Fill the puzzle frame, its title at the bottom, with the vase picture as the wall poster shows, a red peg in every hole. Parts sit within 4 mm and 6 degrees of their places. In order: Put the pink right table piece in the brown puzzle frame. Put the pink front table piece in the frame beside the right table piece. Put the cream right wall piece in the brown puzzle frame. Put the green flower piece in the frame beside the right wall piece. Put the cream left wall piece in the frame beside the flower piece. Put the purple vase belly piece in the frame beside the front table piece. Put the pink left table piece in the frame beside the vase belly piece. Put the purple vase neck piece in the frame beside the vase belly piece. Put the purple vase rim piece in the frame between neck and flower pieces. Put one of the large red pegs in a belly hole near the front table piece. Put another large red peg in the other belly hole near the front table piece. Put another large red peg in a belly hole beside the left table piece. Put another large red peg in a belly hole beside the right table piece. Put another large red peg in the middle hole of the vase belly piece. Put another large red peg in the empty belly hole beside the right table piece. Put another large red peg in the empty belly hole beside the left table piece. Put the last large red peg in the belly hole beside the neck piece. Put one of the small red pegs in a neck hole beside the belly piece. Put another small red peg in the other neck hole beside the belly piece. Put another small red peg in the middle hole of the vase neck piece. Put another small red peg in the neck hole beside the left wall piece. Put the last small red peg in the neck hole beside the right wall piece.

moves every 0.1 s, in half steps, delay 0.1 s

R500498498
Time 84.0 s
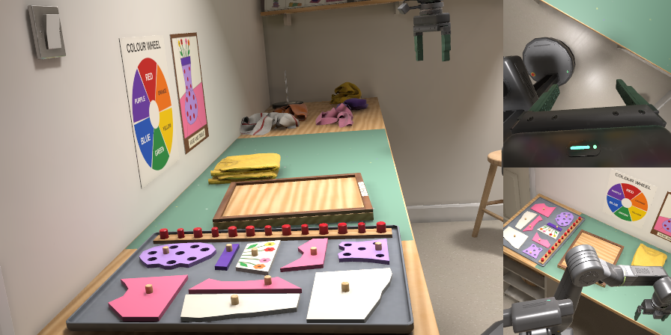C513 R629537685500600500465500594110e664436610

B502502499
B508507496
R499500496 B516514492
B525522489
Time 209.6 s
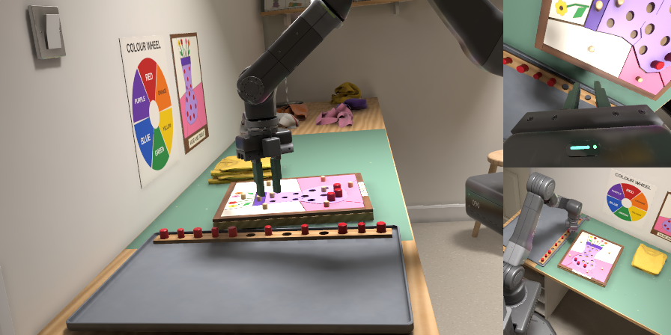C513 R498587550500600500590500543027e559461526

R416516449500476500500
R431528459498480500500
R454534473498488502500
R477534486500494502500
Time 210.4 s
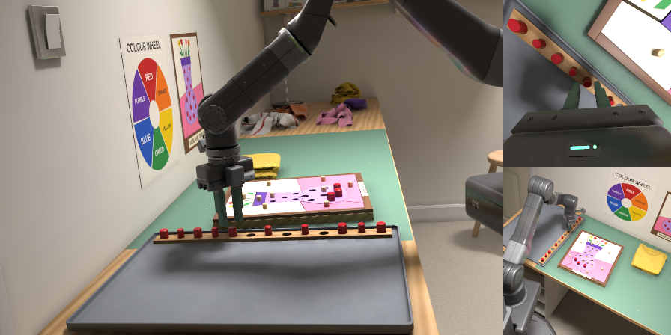C513 R480598539500600500581500558027e545476520

hold
R502512500
R502526500
R500526500
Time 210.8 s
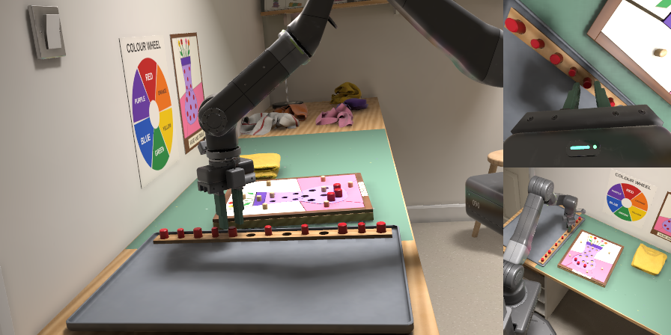C513 R480600539500600500581500558027e545476520

R500516500
hold
hold
hold
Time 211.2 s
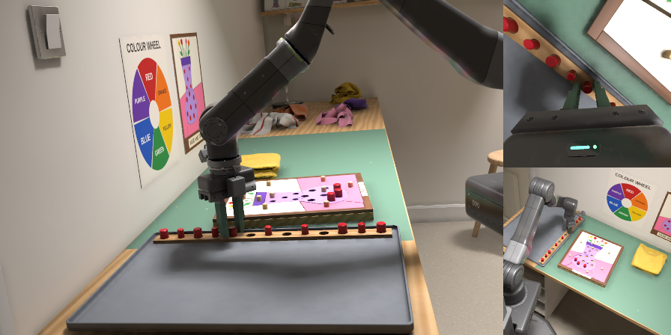C513 R480603539500600500581500558027e543479520

R502498500500500500483
hold
hold
hold
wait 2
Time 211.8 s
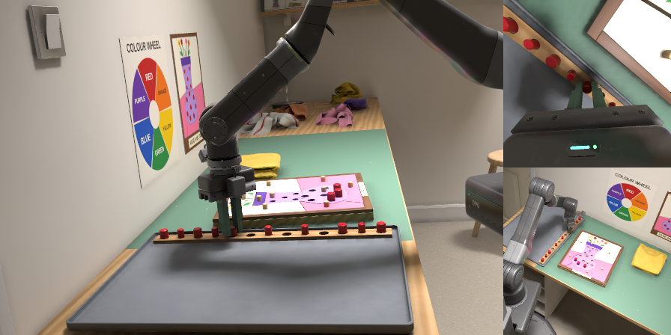C513 R480603539500600500581500558017e543479520

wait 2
R502492500
R502484500
R502470500
R504456501
R515438515
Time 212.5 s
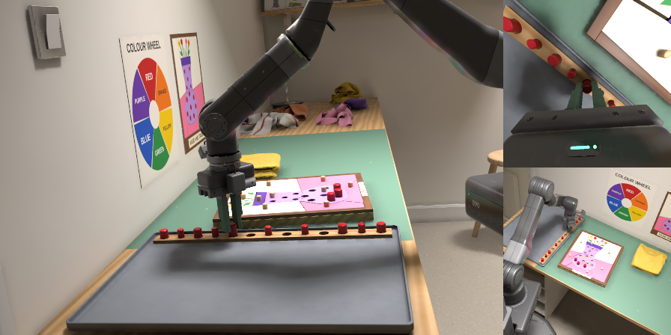C513 R480600539500600500581500558017e544477520

R533430532
R554442555
R571464571
R577484580
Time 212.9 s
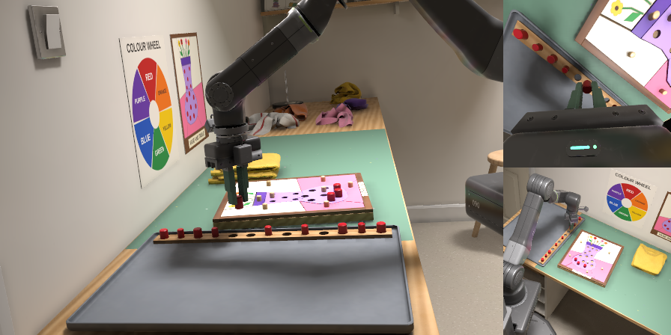C513 R486587546500600500581500558017e552467523

R579494580
R579500580
R579498580
R579498580
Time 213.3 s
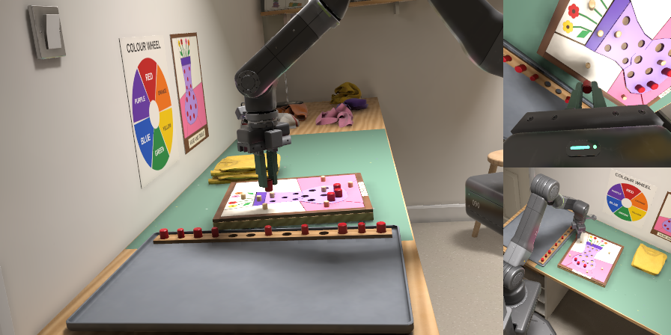C513 R502585563500600500581501558017e560461533

R579498580
R580500582
R580500582
R579504580
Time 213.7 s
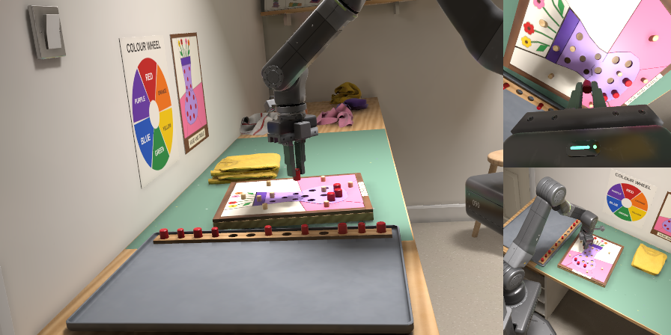C513 R519586581500600499581501558017e568457543

R574512573
R553528553
R530542527
R512542510
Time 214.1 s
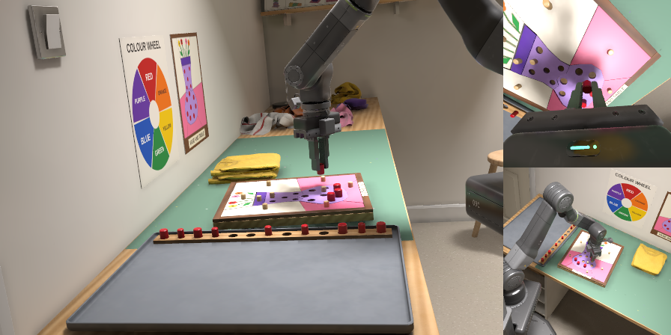C513 R534589596500600499581501558017e572458553

R504532501
R502516498
hold
hold
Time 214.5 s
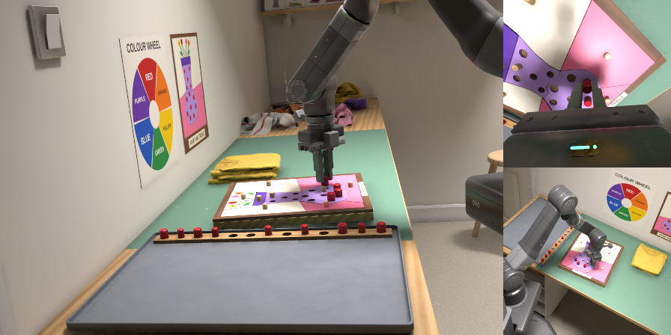C513 R535596598500600500581500558017e569462556

R502498500
R502500500
R500504500
R500508500
R502510500
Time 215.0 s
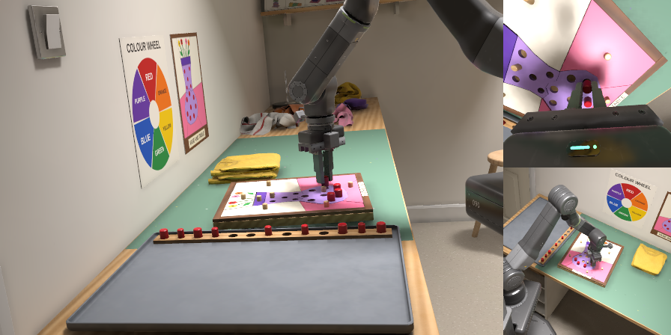C513 R535597598500600500581500558017e569462557

R502510498
R502510498
R502508500
hold
